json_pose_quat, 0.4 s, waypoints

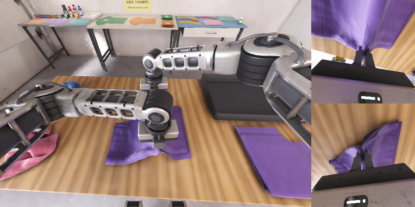R 500 8 112, 0 0 -100, 6 -100 0, 11. L 287 -6 112, -1 0 -100, 7 -100 -1, 9. Base. Head 0 48. Camera 119 0 519, 67 0 -74, 0 -100 0
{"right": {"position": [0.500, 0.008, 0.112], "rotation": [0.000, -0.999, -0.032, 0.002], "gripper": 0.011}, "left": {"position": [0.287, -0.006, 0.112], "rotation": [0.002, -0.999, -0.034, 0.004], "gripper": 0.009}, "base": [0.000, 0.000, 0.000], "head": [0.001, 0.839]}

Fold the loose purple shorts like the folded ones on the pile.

{"right": {"position": [0.499, 0.008, 0.121], "rotation": [0.000, -0.999, -0.032, 0.000], "gripper": 0.006}, "left": {"position": [0.287, -0.007, 0.121], "rotation": [0.000, -1.000, -0.030, 0.000], "gripper": 0.005}}
